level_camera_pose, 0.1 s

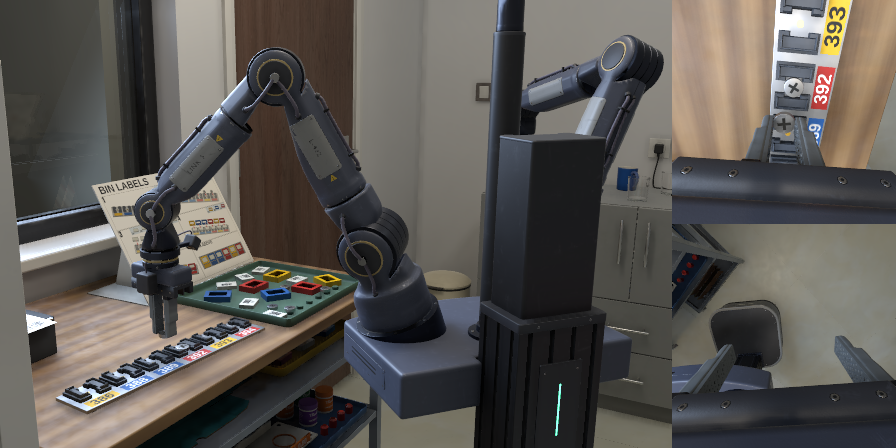R 434 300 1625, 0 100 0, 94 0 34, 110. L -312 462 1186, 0 100 0, 83 0 -56, 23. Base. Camera 523, 0 22 98, 100 0 0
R608575656500600500594500534110 L422615546500600500583500444023 B500500500

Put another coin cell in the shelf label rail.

L419618539500600500583500444015
